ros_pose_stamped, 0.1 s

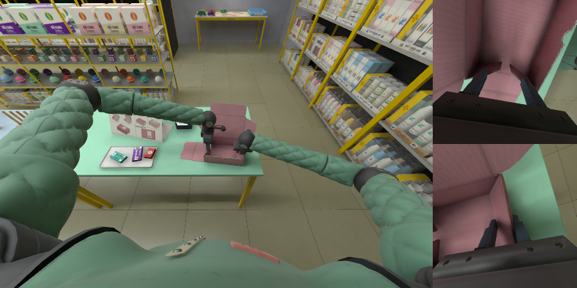R 708 -93 46, 34 1 -94, -2 -100 -2, 34. L 712 113 87, 0 1 -100, -100 3 0, 72. Base. Head 6 50. Camera 139 8 793, 63 7 -77, 10 -99 0
right_pose: {position: {x: 0.7080, y: -0.0926, z: 0.0463}, orientation: {x: -0.985, y: 0.012, z: -0.173, w: 0.009}}
right_gripper: {position: 0.0340}
left_pose: {position: {x: 0.7118, y: 0.1126, z: 0.0873}, orientation: {x: -0.697, y: 0.717, z: 0.002, w: 0.001}}
left_gripper: {position: 0.0718}
base: {forward: 0.0000, left: 0.0000, turn_left: 0.000}
head: {pan: 0.103, tilt: 0.871}

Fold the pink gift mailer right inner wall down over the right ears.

right_pose: {position: {x: 0.7072, y: -0.0965, z: 0.0301}, orientation: {x: -0.978, y: 0.010, z: -0.211, w: -0.002}}
right_gripper: {position: 0.0306}
left_pose: {position: {x: 0.7116, y: 0.1140, z: 0.0795}, orientation: {x: -0.698, y: 0.717, z: 0.005, w: -0.001}}
left_gripper: {position: 0.0727}
base: {forward: -0.0001, left: 0.0000, turn_left: 0.000}
